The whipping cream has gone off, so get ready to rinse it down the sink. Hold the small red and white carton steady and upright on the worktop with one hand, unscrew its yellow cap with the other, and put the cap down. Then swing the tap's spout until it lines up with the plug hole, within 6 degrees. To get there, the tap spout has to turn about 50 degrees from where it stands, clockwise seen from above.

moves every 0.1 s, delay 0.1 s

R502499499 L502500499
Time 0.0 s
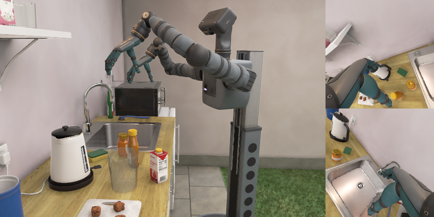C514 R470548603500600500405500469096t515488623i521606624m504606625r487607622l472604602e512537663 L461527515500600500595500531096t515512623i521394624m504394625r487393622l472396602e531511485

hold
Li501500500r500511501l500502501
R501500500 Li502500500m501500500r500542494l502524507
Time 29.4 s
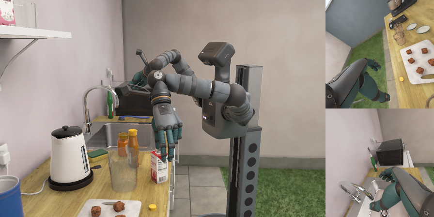C514 R456553593424564509511500599080t514499624i521594626m504594625r487595622l473593608e515518623 L500577433500600500472500596079t515500625i523406625m506406625r490460566l478461559e559543466

hold
hold
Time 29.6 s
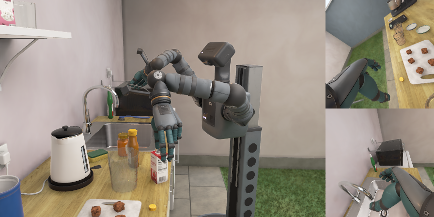C514 R456553593424564508511500599080t514499624i521594626m504594625r487595622l473593608e516517623 L500577433500600500472500596079t515500625i523406625m506406625r490460566l478461559e559543466

hold
hold
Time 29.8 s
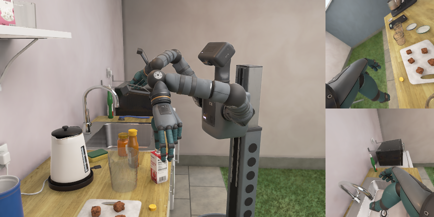C514 R456553593424564508511500599080t514499624i521594626m504594625r487595622l473593608e516517623 L500577433500600500472500596079t515500625i523406625m506406625r490460566l478461559e559543466

hold
hold
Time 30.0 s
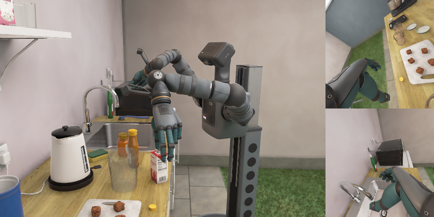C514 R456553593424564509511500599080t514499624i521594626m504594625r487595622l473593608e516517623 L500577433500600500472500596079t515500625i523406625m506406625r490460566l478461559e559543466

hold
hold
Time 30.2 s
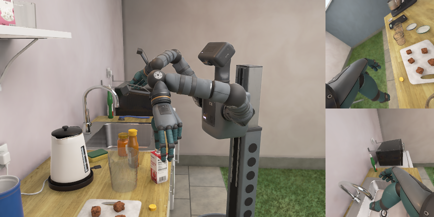C514 R456553593424564509511500599080t514499624i521594626m504594625r487595622l473593608e516517623 L500577433500600500472500596079t515500625i523406625m506406625r490460566l478461559e559543466

hold
hold
